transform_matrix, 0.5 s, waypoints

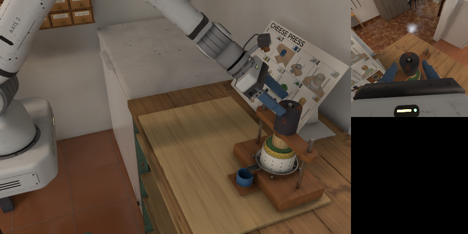R 734 -246 259, 62 -50 -61, -63 -78 -1, 68. Camera 274 -793 694, 26 77 -58, 95 -33 -1
matrix: 0.469 -0.626 0.623 0.734 -0.382 -0.780 -0.495 -0.246 0.796 -0.005 -0.605 0.259; gripper: 0.068

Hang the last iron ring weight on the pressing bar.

matrix: 0.475 -0.623 0.622 0.656 -0.378 -0.783 -0.495 -0.185 0.795 0.001 -0.607 0.304; gripper: 0.110
